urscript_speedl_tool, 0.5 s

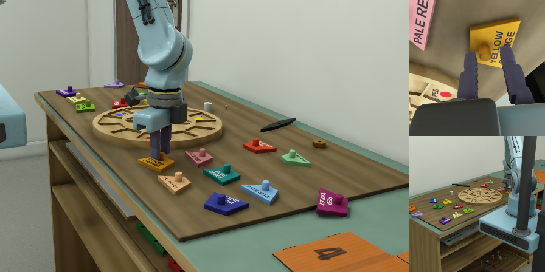R -67 325 913, 0 100 0, -46 0 -89, 25. Base. Camera 1126, 1 31 95, 100 -4 0

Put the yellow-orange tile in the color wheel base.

speedl(in_tool([0.000, 0.002, 0.012, 0.00, 0.00, 0.00]), a=5)
rq_move(255)
set_base([0.000, 0.000, 0.000])
